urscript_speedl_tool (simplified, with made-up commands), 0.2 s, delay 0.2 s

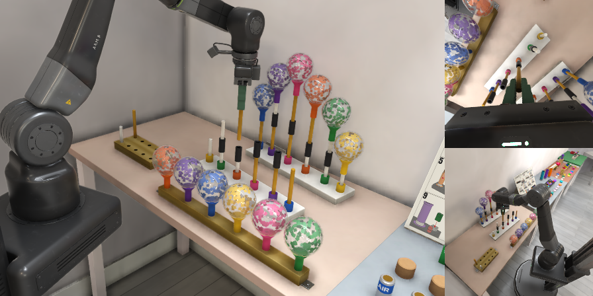R 71 399 1120, 0 100 0, 7 0 100, 10. Base. Camera 661, 2 43 90, 100 -4 0

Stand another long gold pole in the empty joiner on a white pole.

speedl(in_tool([-0.003, -0.001, 0.050, 0.00, 0.00, 0.00]), a=5)
rq_move(255)
set_base([0.000, 0.000, 0.00])
